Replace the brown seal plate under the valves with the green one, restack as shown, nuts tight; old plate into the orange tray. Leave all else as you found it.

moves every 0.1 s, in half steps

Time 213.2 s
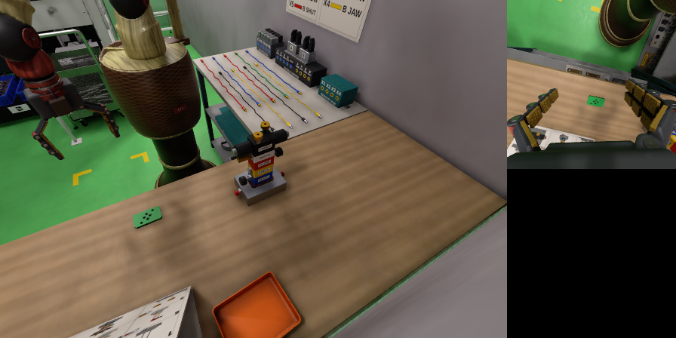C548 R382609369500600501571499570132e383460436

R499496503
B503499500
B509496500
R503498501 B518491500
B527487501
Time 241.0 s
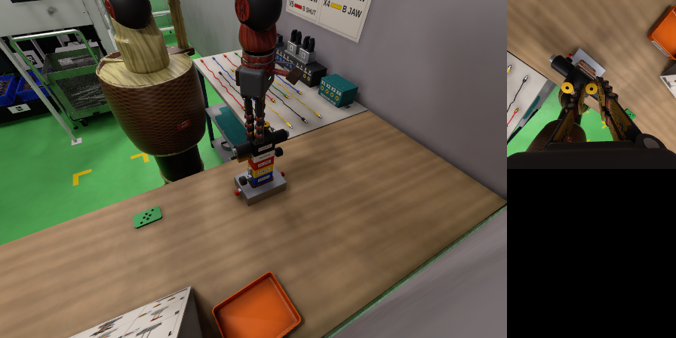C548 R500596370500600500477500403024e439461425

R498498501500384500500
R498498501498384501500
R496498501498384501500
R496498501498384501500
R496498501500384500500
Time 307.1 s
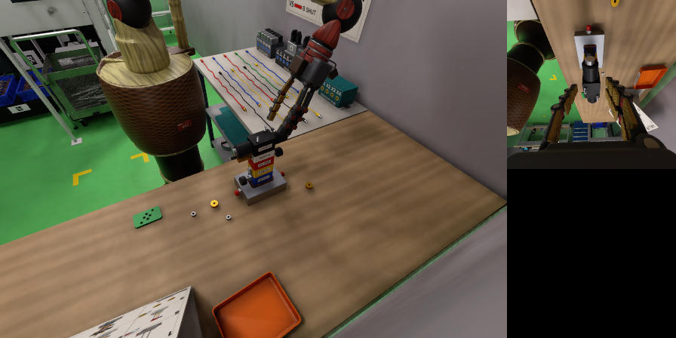C548 R515596382456587476547500412060e467474434

hold
hold
R483512493
R469528485
R457540479
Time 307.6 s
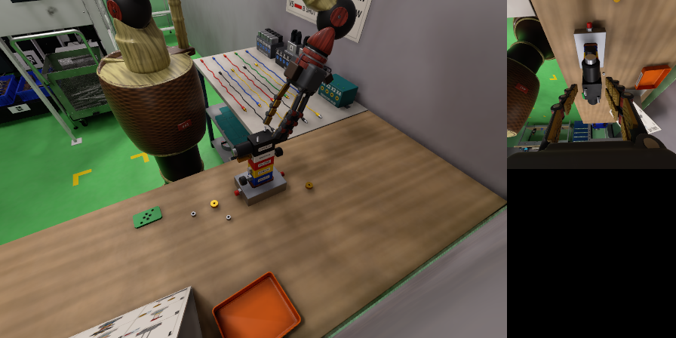C548 R511600380456587477547500412060e466475432

R459540478500500500474
R460538482
R466530487
R480516492
R489504498
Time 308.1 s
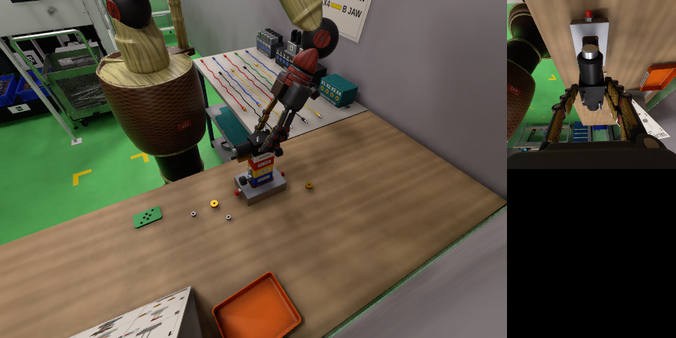C548 R504608376456587477547500412055e465477429

hold
hold
Re511500496
hold
hold
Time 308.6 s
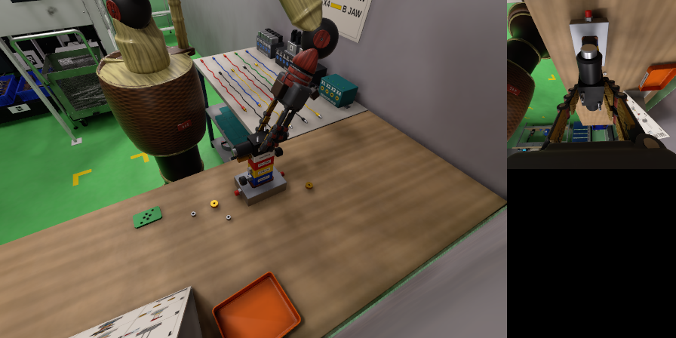C548 R504608376456587476548500412045e466476429

hold
R496482501
R496464501
R496438501
R496412501
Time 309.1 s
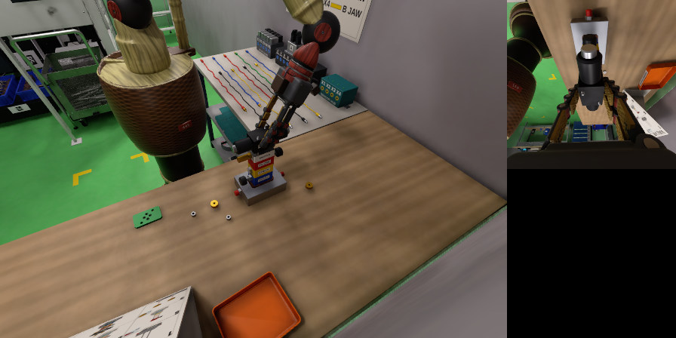C548 R504603376456587477548501412045e463474430

R499398503
R499408504498500501500
R500426517
R500446536
R503468564
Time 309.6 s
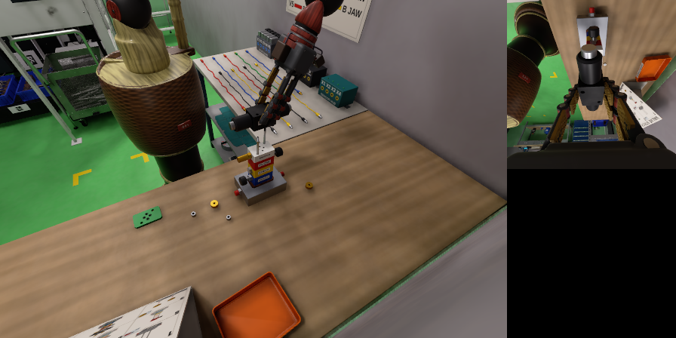C548 R504587381457587476548500412045e457465435

R507494587
R508526595
R512548589
R518568576
R520578565
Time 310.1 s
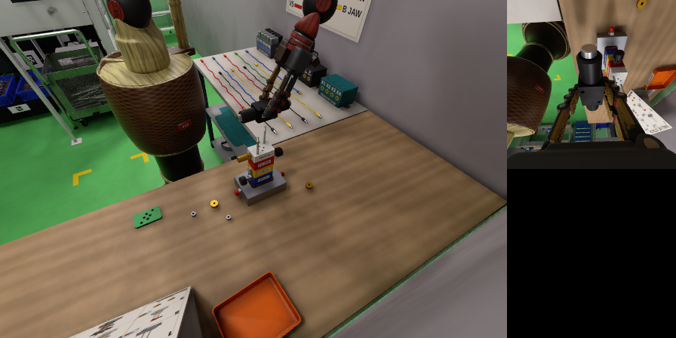C548 R507600402456587476548500412045e461467443

R522586556
R522588550
R523592541
R524594534
R524596528
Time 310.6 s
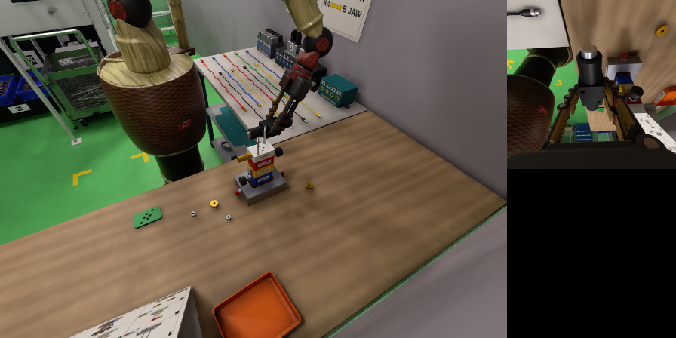C548 R513625413456587476548500412045e476482446

R525596523
R526596519
R524594515
R520580510
R513568502499500498516
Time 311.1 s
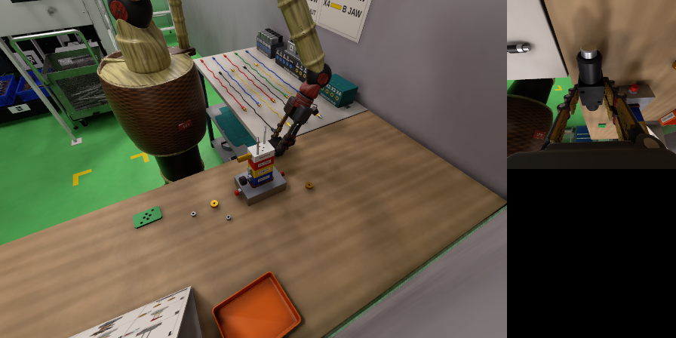C548 R519651417456586476548500412045e488503446

R506542498
R499522498
R500500500500500500500
hold
hold
